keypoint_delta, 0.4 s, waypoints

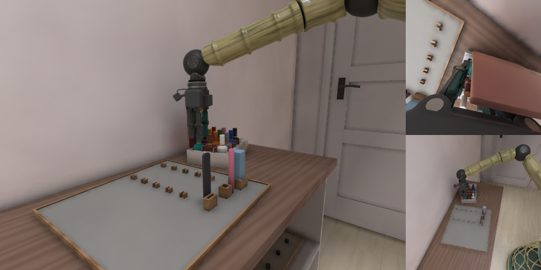R -19 151 746, 0 100 0, 44 0 90, 26. Camera 256, -1 21 98, 100 3 0

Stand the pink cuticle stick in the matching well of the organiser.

R501481496500501500499501500
